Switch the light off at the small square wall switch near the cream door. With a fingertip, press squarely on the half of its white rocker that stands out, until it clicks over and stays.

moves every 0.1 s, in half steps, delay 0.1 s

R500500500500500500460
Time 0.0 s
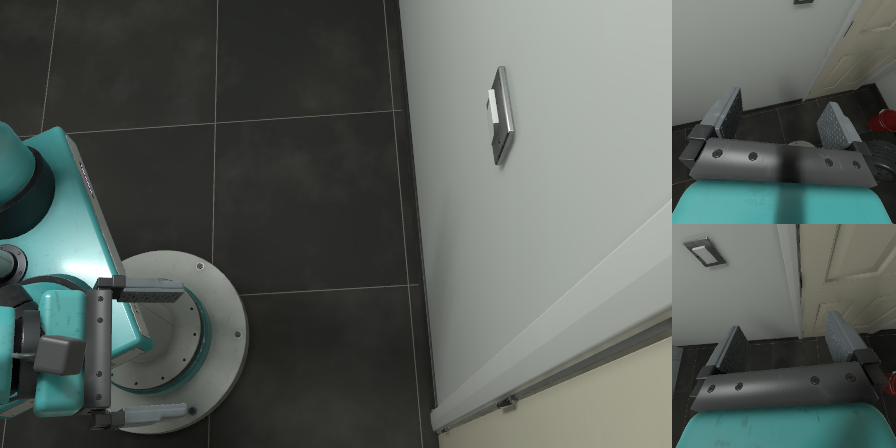C570 R456645274587549508509501400094 L414638396586547480471511405094

R510506515500500498460
R523516539499500496460
R539528563499502496460
R549534578501502494460
R554538588501500492460
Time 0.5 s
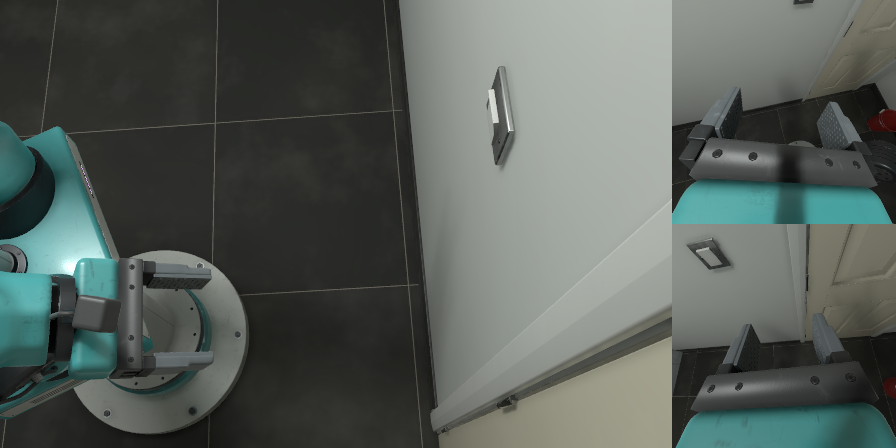C570 R462649284588546507508501400060 L414638396586547480471511405094

R556538589501500492460
R556536587501502492460
R558536589501502492462
R558536587501500492500
R562536585501500492500
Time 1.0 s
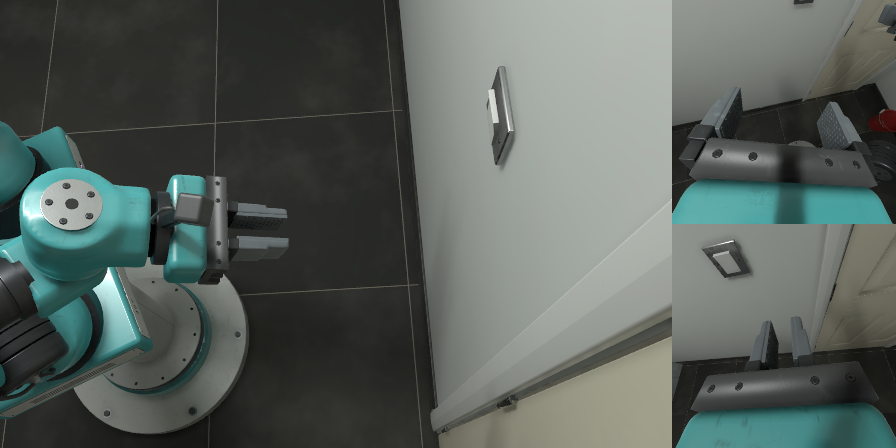C570 R478659307592540506506500400015 L414638396586547480471511405094

R564536584501500492500
R564532582501500492500
R569530579501502490500
R573532577501502492500
R576530572501500492500
